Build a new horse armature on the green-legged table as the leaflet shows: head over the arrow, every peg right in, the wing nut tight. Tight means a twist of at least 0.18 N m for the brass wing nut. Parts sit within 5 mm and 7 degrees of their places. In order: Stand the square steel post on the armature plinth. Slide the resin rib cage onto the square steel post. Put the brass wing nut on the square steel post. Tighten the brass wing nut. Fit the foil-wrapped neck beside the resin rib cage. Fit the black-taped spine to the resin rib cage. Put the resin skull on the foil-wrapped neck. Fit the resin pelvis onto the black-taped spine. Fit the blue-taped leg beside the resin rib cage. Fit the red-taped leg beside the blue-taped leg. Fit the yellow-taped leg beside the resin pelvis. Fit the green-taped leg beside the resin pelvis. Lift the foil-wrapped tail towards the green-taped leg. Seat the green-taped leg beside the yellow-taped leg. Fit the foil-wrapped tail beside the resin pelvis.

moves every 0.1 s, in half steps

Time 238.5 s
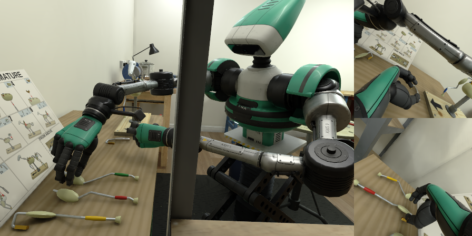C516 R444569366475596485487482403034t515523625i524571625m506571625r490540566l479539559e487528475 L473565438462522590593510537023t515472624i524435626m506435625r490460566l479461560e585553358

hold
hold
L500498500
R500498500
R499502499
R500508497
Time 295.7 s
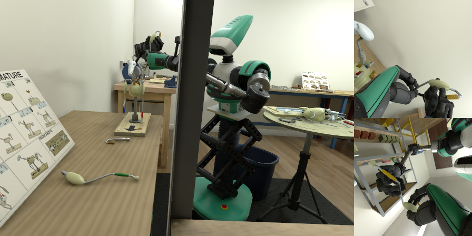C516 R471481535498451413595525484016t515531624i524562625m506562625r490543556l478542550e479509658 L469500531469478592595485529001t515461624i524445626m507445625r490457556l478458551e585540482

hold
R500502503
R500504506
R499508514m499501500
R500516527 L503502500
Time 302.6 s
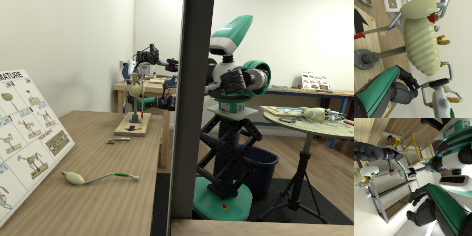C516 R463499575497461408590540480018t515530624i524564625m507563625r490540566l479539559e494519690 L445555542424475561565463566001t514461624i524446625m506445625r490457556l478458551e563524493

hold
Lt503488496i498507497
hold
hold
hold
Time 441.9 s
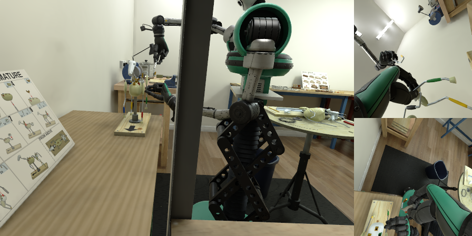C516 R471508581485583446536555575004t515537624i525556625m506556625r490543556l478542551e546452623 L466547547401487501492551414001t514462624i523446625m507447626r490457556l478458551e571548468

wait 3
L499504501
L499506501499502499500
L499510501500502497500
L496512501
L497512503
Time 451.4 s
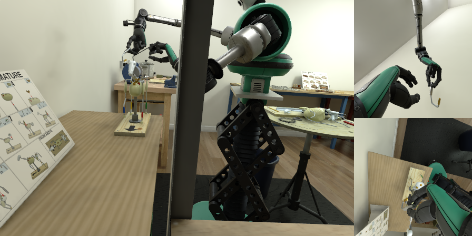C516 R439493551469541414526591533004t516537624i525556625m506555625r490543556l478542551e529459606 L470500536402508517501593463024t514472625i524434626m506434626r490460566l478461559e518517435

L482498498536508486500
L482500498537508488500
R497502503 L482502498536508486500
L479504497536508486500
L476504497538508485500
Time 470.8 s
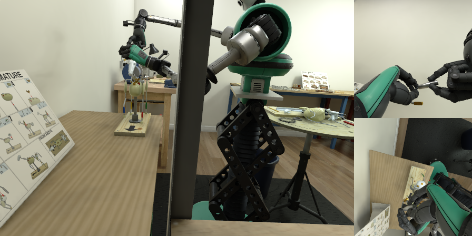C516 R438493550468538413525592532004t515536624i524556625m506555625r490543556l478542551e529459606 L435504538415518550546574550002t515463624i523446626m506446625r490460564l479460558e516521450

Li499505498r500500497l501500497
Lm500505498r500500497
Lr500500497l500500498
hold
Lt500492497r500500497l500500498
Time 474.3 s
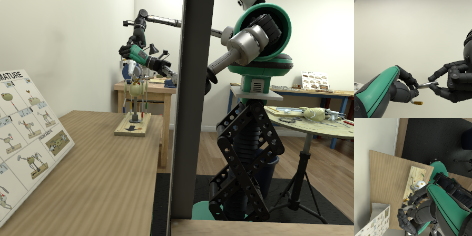C516 R438493550468538413525592532004t515537624i524556625m506555625r490543556l478542551e529459606 L436504538415518550546574550002t515461625i524445626m506445626r490460565l479461559e517521449

Lt501487496i499505498m500506497
Lt501488496r500500497l501499497
Lt501489496r500500497
Ll500500498
Lr500500497l500500498
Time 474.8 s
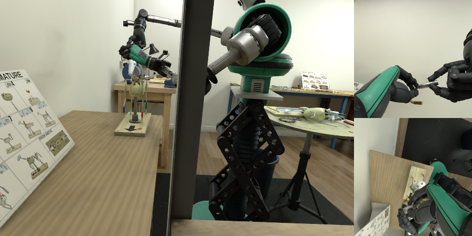C516 R438493550468538413525592532004t515537624i524556625m506555625r490543556l478542551e529459606 L436504538415518550546574550002t515461625i524445626m507445626r490460561l479460555e517521449

hold
Lr500499497l500499498
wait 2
Lr500499499l500499498
Rt500516494i498490497
hold
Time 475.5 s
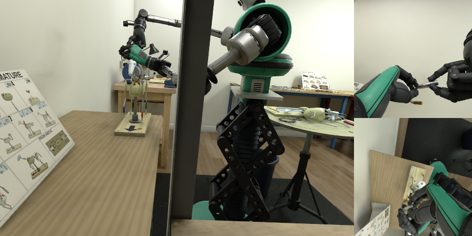C516 R438493550468538413525592532004t515537624i524556626m506555625r490543556l478542551e529459606 L436504538415518550546574550002t515461625i524445626m507445626r490459557l478459551e517521449

Lr499499499
hold
Lt501494499i499503499m500503499r500499500
Lt499500500i500500501m500501500r501501501
Lt500501500i500499500m500499500
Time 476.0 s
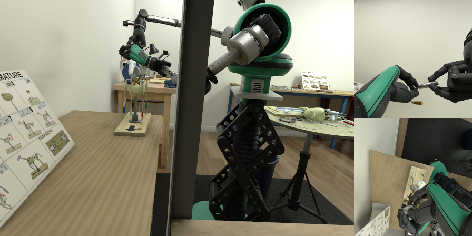C516 R438493550468539413525592532004t515537624i524556626m506555626r490543556l478542551e529459606 L436504538415518550546574550003t515462625i524444627m507444626r491458557l478458551e517521449

Lt500501500i500498500m500498500
Lt500502499i500496499m500497499
Lt500502500m500497500
Lt500505500i500494500m500495500r500501502l500501503
Lt500504500i500497500m500498500r499501506
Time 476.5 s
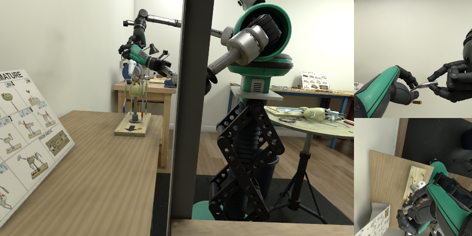C516 R438493550468538413525592532004t514537624i524556626m506556626r490543556l478542551e529459606 L436504538416518550546574550012t515466625i524439626m507439626r491460558l478459552e517521449

Li500499500m499499500l500502506
Ll500501504
Lt500500499r500500502l500500502
Lr500500502l501500502
Lr500500502
Lr500500502
Ll500500502
hold
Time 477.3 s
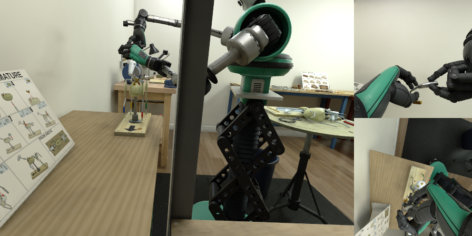C516 R438493550468538413525592532004t514537624i524556626m506556626r490543556l478542551e529459606 L436504538415518550546574550014t515467624i524439626m506439626r490460566l479461559e517521449

Lt500496501i500506500m500506500
hold
Lt500496500i500506499m500506499
Lt500494499i500501499m500506499
Lt500494500
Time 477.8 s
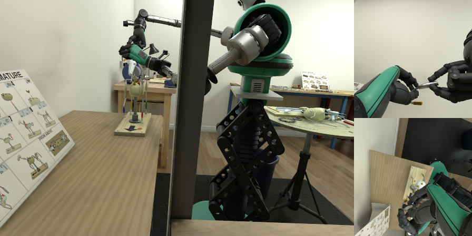C516 R438493550468539413525592532004t514537624i524556626m506556626r490543556l478542551e529459606 L436504538415518550546574550003t515463625i524444625m506446626r490460566l478460560e517521449

Lt500498500i499502500m500500499
Lt501495498i499505499m500502498r500499499l501500499
Lt501492496i499507498m500504497r500500497l501500497
Li499505498
Lt501492497i499505498m499506498r500500497
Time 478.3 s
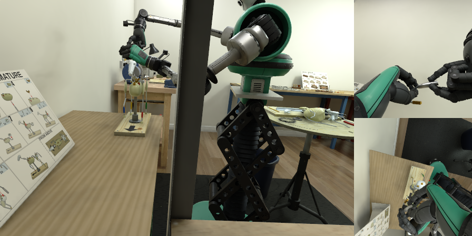C516 R438493550468539413525592532004t514537624i524556626m506556626r490543556l478542551e529459606 L436504538415518550546574550000t515460623i524446625m507447625r490460563l479460557e517521449

Li499504499r500500497l500500498
Ll500500498
Lt500494499m500503499r500500497l500500498
Lr500500497l500499498
hold
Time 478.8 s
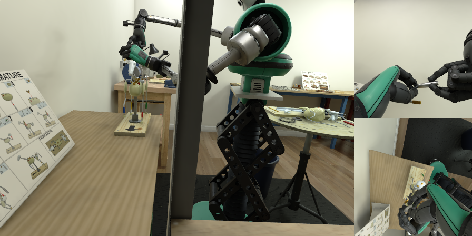C516 R438493550468538413525592532004t514537624i524556626m506556625r490543556l478542551e529459606 L436504538415518550546574550000t515459624i523446625m506448625r490460559l479460554e517521449

Lt500493497i499505498m500504498r500499498l500499498
Lt500492497r500499498l500499498
Li499506498
Lm500504498r500499499l500499498
hold
Lt500492497r499499499
Lt500496499i499503499m500502499
Lt500499500i500499500m499500500r500501500l500500501
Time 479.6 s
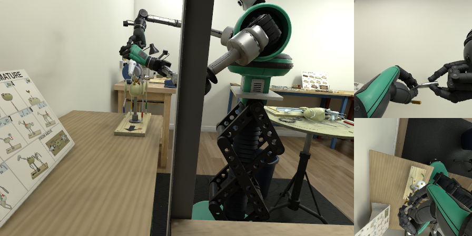C516 R438493550468538413525592532004t514537624i524556626m506556626r490543556l478542551e529459606 L436504538415518550546574550000t515459624i524447625m507449625r490458556l478458551e517521449

Lt500501500m500499500
Lt500502500i500498500m500498500
Lt500502500i500498500m500498500
Lt500503500i500497500m500497500
Lt500506500i500492500m500491500r500500502l500500501
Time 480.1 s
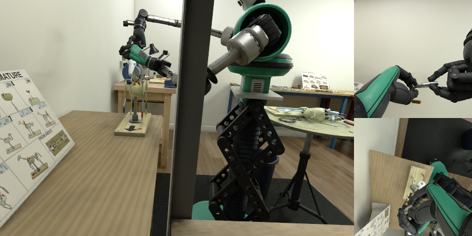C516 R438493550468538413525592532004t514537624i524556626m506556626r490543556l478542551e529459606 L436504538416518550546574550002t515462624i523444625m506445625r490459557l478458552e517521449

Lt500506501i500492500m500490500r500499505l501503503
Lt500505500i500494500m500493500r500500505l500501503
Lt500503500i500499500m500498500l501502505
Lm500501500r500500502
Lr500500502l501501504
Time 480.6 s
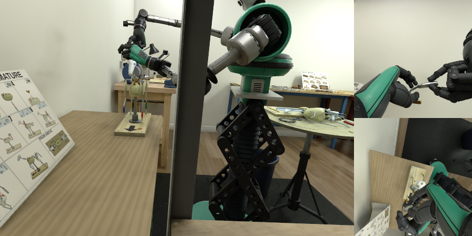C516 R438493550468538413525592532004t514537624i524556626m506556626r490543556l478542551e529459606 L436504538415518550546574550016t515468624i523437625m506437625r490459562l479461557e517521449

Ll500500502
Lr500500502l500500502
Lr500500502
hold
hold
Lr500500501
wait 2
L499502501499498501500
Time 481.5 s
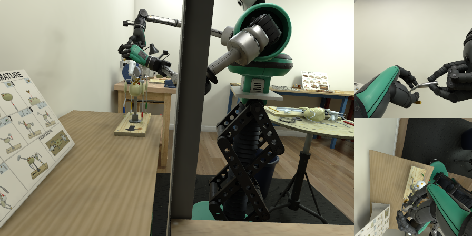C516 R438493550468538413525592532004t514537624i524556626m506556626r490543556l478542551e529459606 L436504538415518550546574550016t515468624i523438625m506438625r490459566l479461560e517521449

L499502501497496503500
Rt501514495i498489495m500493496 L500502503494494503500
L500500503493494501500
L500500503493494501500
L499500501496496501500
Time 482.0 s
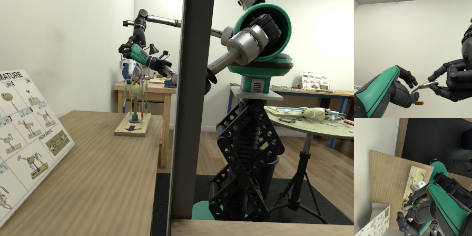C516 R438493550468538413525592532004t514536624i525555625m506556625r490543556l478542551e529459606 L436503537413519546542577549016t515468624i523438625m506438625r490459566l479461560e516521450

Le498494483
hold
hold
hold
L498504504
L498504504501500501500
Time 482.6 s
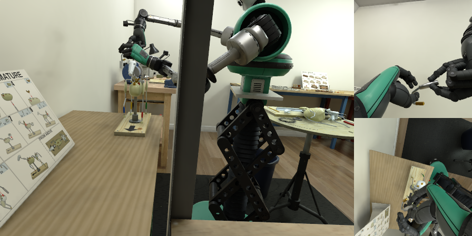C516 R438493550468538413525592532004t514536624i525555625m506556625r490543556l478542551e529459606 L436503537413519545541577548016t515468624i523438625m506438625r490459566l479461560e516521450

L497506505505500503500
L494506505507500505500
Rt502516495 L495506507505500503500
L497504505503500503500
L498504504501500501500
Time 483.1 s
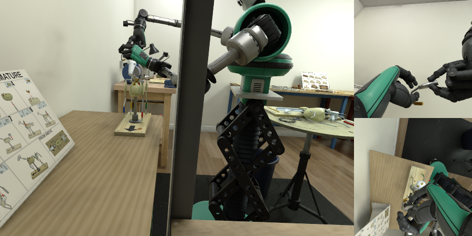C516 R438493550468538413525592532004t514537624i525555625m506556625r490543556l478542551e529459606 L436503537412514545539576552016t515468624i523438625m506438625r490459566l479461560e516521451

L497504503
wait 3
Lt500499500i500502500m500503500
Lt500496500i500504500m500505500
Li500504500
Li500504500m500505500
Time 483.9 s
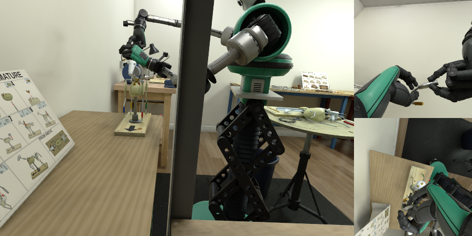C516 R438493550468538413525592532004t514537624i525555625m506556625r490543556l478542551e529459606 L436503537412514545539576552009t515465624i523441625m506442625r490459566l479461560e516521451

Lt500497500i500504500m500505500
Lt500497500i500504500m500505500
Lt500497500i500505500m500505500
Lt500499500i500501500m500501500
Rt503516494 Lt500494498i499502499m500503498r500500499l500500499
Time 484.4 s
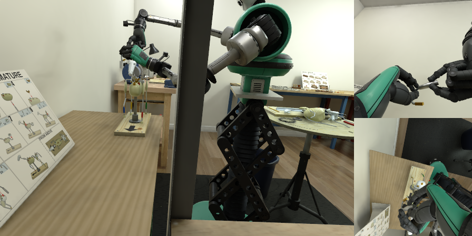C516 R438493550468538413525592532004t514537624i525555625m506556625r490543556l478542551e529459606 L436503537412514545539576552004t515464625i524445626m507446626r490459566l479461560e516521451

Lt501489496i499503498m499504497r500500497l500500497
Lt501487495i499505497m499506496l501500497
Lt501490497i500503499m499505497r500500497
Lt500492498r500500497l501499498
Ll501500498
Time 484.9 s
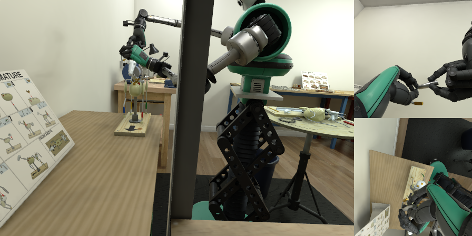C516 R438493550468538413525592532004t515537624i525556625m506556625r490543556l478542551e529459606 L436503537412514545539576552002t515463624i524445625m506446625r491459562l479460556e516521451

Lr499500497l500500498
Lm500505498r499500497l500500498
hold
Lr500499497l500499498
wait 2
Lt500496499i500502500m500503499
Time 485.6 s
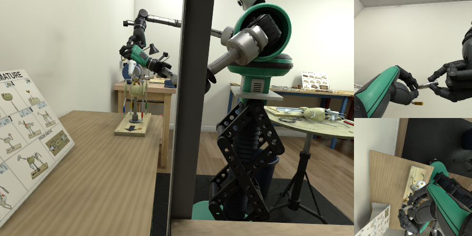C516 R438493550468538413525592532004t515537624i525556625m506556625r490543556l478542551e529459606 L436503537412514545539576552003t515463624i524445625m507446626r490459557l479459552e516521451

Lt500499500i499500500m500501500r500501501l500500501
Lt500501500i500499500m500499500
Lt500502500i500498500m500498500
Lt500502500i500497500m500497500
Lt500503500i500496500m500497500
Lm500497500
Lt500501500m500497500r500500502l501501502
Li500499500r500500504l501502503
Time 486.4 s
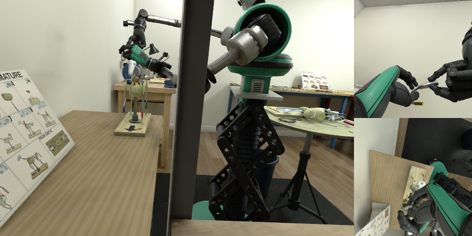C516 R438493550468538413525592532004t515537624i525556625m506556625r490543556l478542551e529459606 L436503537412514545539576552011t515467625i523441625m507441626r490460559l478460553e516521451

Li500499500r500501504
Lr500500502l500501503
Lr500500502
Lr500500502
Lr500500502l500500502
Lr500500502
L496504504
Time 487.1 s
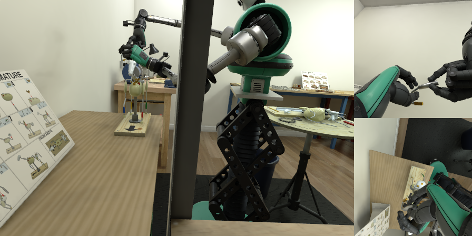C516 R438493550468538413525592532004t515537624i525556625m506556625r490543556l478542551e529459606 L436503537412514545539576552012t515467625i523440625m507440626r490460565l478462559e516521451

Lt500494500i500505500m500506499r500499502
hold
Li500505500m500506500
Lt500498500i500505500m499505500
Lt500499500i500506500m499500500
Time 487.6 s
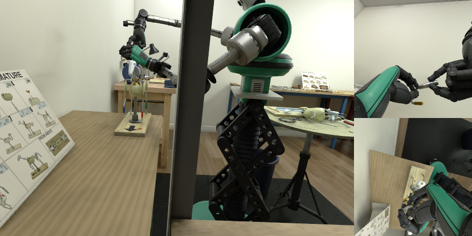C516 R438493550468538413525592532004t515537624i525556625m506556625r490543556l478542551e529459606 L436503538412514545539576552004t515463625i524444626m507445626r490460566l478462559e516521452

Lt500494498i500502499m499502498
Lt501488496i499503498m500503498r500500498l501499499
Lt501485495i498504497m500506497r500500497l501499497
hold
Rt502512496i497492497m500495498 Lt501488496i499506498r500500497
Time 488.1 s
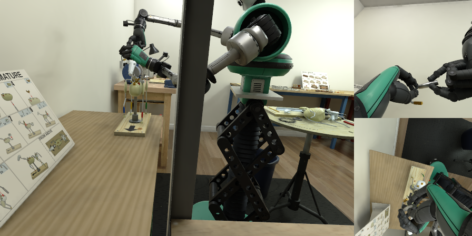C516 R438493550468538413525592532004t515537624i525556625m506556625r490543556l478542551e529459606 L436503538412514545539576552001t515461624i523445625m506445625r490459564l479461557e516521452

Rt501504499i499497499m500498499 Lt501490497i499504499m499505498r500500497l500500498
Rt500499500i500501500m500501500 Ll500500498
Rt500499500 Lr500500497l500499498
Rt500498500i500502500m500502500 Li499505498r500500497l500499498
Rt500498500i500502500m500503500
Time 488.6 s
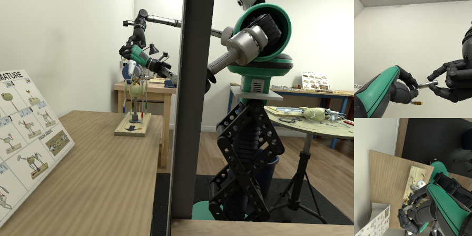C516 R438493550468538413525592532009t515534625i525558626m507558625r490543556l478542551e529459606 L436503538412514545539576552002t515461625i523445626m506445625r490460559l479460554e516521452

Rt500495500i500507500m500507500r500499501l500499501 Lr500499497l500499498
Rt500490500i500511500m500511500r500500503
Rt500492500i499509500m500509500r500499504l501498505
Rr501497505l501499504 Lt500490497m500505498r499499499l500499499
Rr500498506
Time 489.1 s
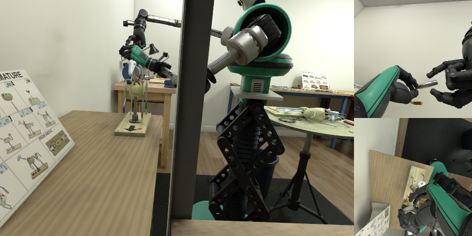C516 R438493550468538413525592532029t515525624i524569626m507569625r490541561l479540555e529459606 L436503538412514545539576552002t515461625i523445625m506445626r490458557l478458552e516521452

Rr500500503l501499503
Rr500501503 Lr500499499
Rr500500502l500499503
Rl500500502
hold
hold
R496502504r500500501l500500501
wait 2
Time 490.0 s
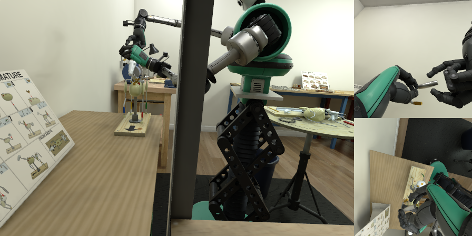C516 R438493550468538413525592532029t515525625i524569626m507569625r490541566l478539560e529459606 L436503538412514545539576552002t514461625i523445625m506445626r490457556l478458551e516521452

R498502507
R501498516
R504492526
R508488536
R512484543
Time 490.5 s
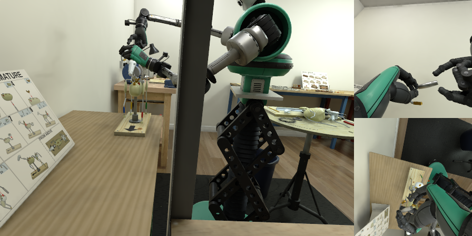C516 R440491555468538413525592532029t515525625i524569626m507569625r490541566l478539560e530459609 L436503537412514546539576552002t514461625i523445625m506445626r490457556l478458551e516521452

R511486539
R505490530
R501498516
hold
hold
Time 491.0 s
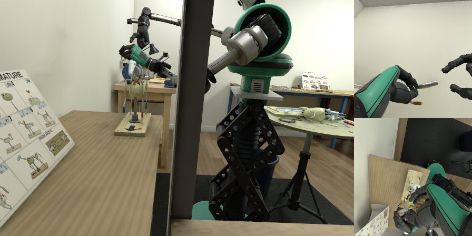C516 R442488559468538413525592532029t515525625i524569626m507569625r490541566l478539560e533458612 L436503537412514545539576552002t514461625i523445625m506445626r490457556l478458551e516521451

hold
hold
R504504510501498501500 L501504507496500501500
R510506518505494503500 L504504507490498501500
R523506528510488505500 L508506512481496503500
R535508536514482506500 L512506516474496504500
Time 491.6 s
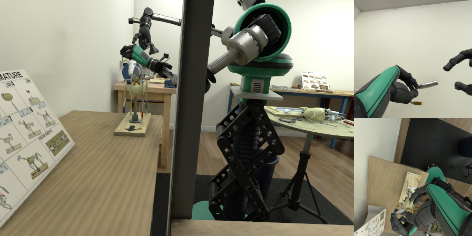C516 R445489563472542414520591537029t515525625i524569626m507569625r490541566l478539560e535458614 L437504539411517543537581545002t514461625i523445625m506445626r490457556l478458551e516521451

R544510544518480508500 L517508519468496507500
R550510550519478510500e542482538 L519508521466494507500
R554510551519476510500e547480538 L520510522463494506500
R555510553519474510500e550486538 L520510522463494506500
R551510548519476510500 L519512521463494506500
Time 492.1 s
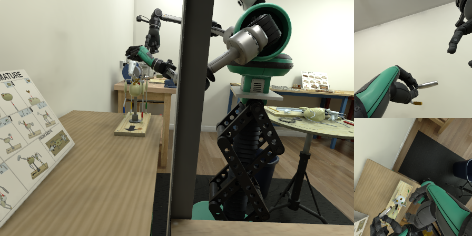C516 R460492575484555418503584555029t515525625i524569626m507569625r490541566l478539560e546455625 L443506543408523532530593519002t514461625i523445625m506445626r490457556l478458551e515520451

R543510542518480508500 L519512521463494506500
R531508531512486505500 L517510519463494506500e494488484
R520506522508490503500 L515512516463494506500
R508504512 L511514515463494506500
R500504506 L511518515463494506500
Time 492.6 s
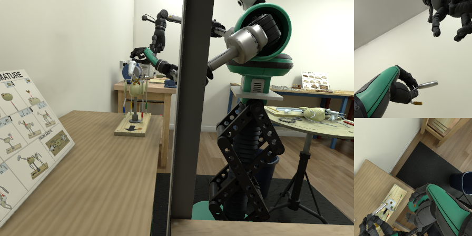C516 R467493580489561422494578562029t515525625i524569626m507569625r490541566l478539560e553456630 L447508546405526519524596489002t514461625i523445625m506445626r490457556l478458551e514518451

L509514513463494506500
L509516513464494505500
L508516512464494505500
L509518513463494506500e494486484
L509518513463494506500
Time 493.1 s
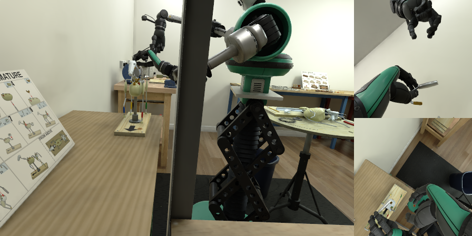C516 R466493580489561422494578562029t515525625i524569626m507569625r490541566l478539560e553456630 L450512548403524505520589460002t514461625i523445625m506445626r490457556l478458551e512516452

L508518515463494506500
L508520517463494506500
L506520522463494506500
L504520526463494506500
L505522530464494505500
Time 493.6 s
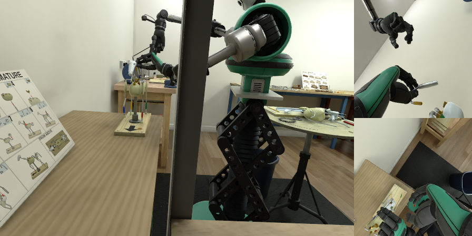C516 R466493580489561422494578562029t515525625i524569626m507569625r490541566l478539560e553456630 L452516551402518493518573434002t514461625i523445625m506445626r490457556l478458551e511514455

L507522532464494505500e492490509
L505524530463494506500t501491497m500506497
L505522530463494506500
L505524530463494504500
L504526529467496505500
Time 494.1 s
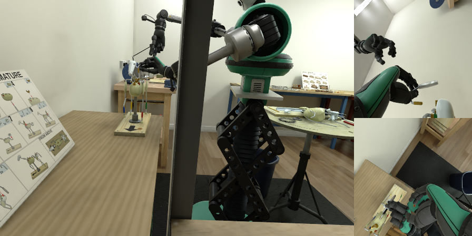C516 R466493580489561422494578562029t515525625i524569626m507569625r490541566l478539560e553456630 L454520558402509483519550415002t515462625i523445625m507445625r490457556l478458551e510513462

L503530524471496504500
L502534517480498502500
L501532513487498501500
L498528507
L498520504
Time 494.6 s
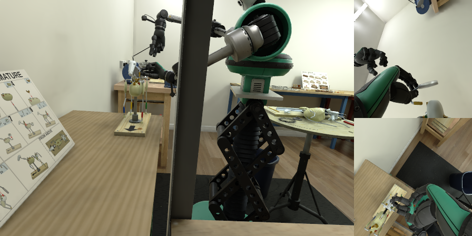C516 R466493580489561422494578562029t515525625i524569626m507569625r490541566l478539560e553456630 L455527561402504481519539410002t515462625i523445625m507445625r490457556l478458551e511514466

hold
hold
L497504503
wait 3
L500506503
L500510503499500499500
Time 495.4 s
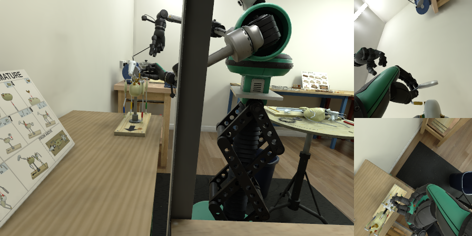C516 R466493580489561422494578562029t515525625i524569626m507569625r490541566l478539560e553456630 L455528560402504481519539410002t515462625i523445625m507445625r490457556l478458551e511515466

L500512503
L500510503497500500500
L500508503497500500500
hold
hold
hold
